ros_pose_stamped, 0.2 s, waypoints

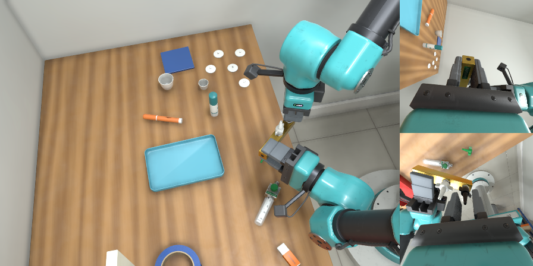R 596 3 985, 0 0 -100, -20 -98 0, 25. L 652 73 932, 77 -64 0, 0 0 100, 22. Camera 755 466 1672, 6 -52 -85, -100 1 -8
right_pose: {position: {x: 0.5962, y: 0.0033, z: 0.9849}, orientation: {x: 0.995, y: -0.101, z: 0.000, w: 0.002}}
right_gripper: {position: 0.0248}
left_pose: {position: {x: 0.6522, y: 0.0729, z: 0.9315}, orientation: {x: 0.639, y: 0.300, z: 0.301, w: 0.641}}
left_gripper: {position: 0.0218}

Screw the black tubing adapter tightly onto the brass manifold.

right_pose: {position: {x: 0.5923, y: -0.0112, z: 1.0169}, orientation: {x: 0.995, y: -0.102, z: 0.000, w: 0.003}}
left_pose: {position: {x: 0.6520, y: 0.0728, z: 0.9320}, orientation: {x: 0.638, y: 0.301, z: 0.300, w: 0.642}}
left_gripper: {position: 0.0007}
